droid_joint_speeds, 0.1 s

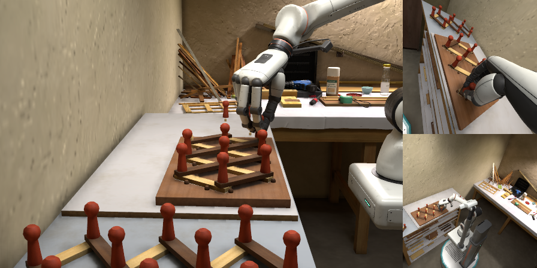R joints 6 -20 133 29 56 -90, 461 89 86, 5 5 -100, 71 70 7, 4, tips 21 53 175, 33 79 177, 8 79 177, -14 61 79, -31 60 72. Torso joints 401. Base. Camera 543 1243 363, 5 -97 -25, -100 -5 -1

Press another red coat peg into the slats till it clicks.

[-0.01, 0.00, 0.01, 0.01, -0.02, 0.01, 1.00, 0.000, 0.000, 0.000, 0.000, 0.000, 0.000, 0.000, 0.000, 0.000, 0.000, 0.000, 0.000, 0.000, 0.000, 0.000, -0.001, 0.000, 0.000, 0.00]
